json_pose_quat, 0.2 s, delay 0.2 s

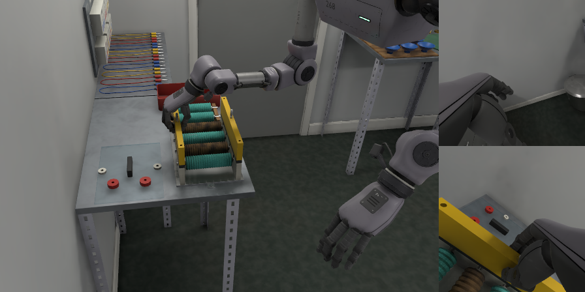R 433 -303 120, 0 0 -100, 95 -31 0, 12, tips 15 31 124, 21 58 125, 5 58 126, -12 58 122, -30 58 109. L 355 387 235, 0 0 -100, -100 0 0, 96, tips 15 12 123, 26 -105 124, 5 -106 125, -16 -106 122, -40 -102 103. Base. Camera 840 729 836, -39 -71 -58, -88 47 2
{"right": {"position": [0.433, -0.303, 0.120], "rotation": [0.000, -0.809, -0.588, 0.000], "gripper": 0.012, "thumb": [0.015, 0.031, 0.124], "index": [0.021, 0.058, 0.125], "middle": [0.005, 0.058, 0.126], "ring": [-0.012, 0.058, 0.122], "little": [-0.030, 0.058, 0.109]}, "left": {"position": [0.355, 0.387, 0.235], "rotation": [0.000, 0.707, -0.707, 0.000], "gripper": 0.096, "thumb": [0.015, 0.012, 0.123], "index": [0.026, -0.105, 0.124], "middle": [0.005, -0.106, 0.125], "ring": [-0.016, -0.106, 0.122], "little": [-0.040, -0.102, 0.103]}, "base": [0.000, 0.000, 0.000]}

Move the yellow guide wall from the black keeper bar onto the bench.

{"right": {"position": [0.433, -0.303, 0.144], "rotation": [-0.003, -0.793, -0.609, -0.005], "gripper": 0.000, "thumb": [0.019, 0.064, 0.109], "index": [0.020, 0.040, 0.118], "middle": [0.005, 0.049, 0.121], "ring": [-0.012, 0.053, 0.120], "little": [-0.031, 0.057, 0.109]}}
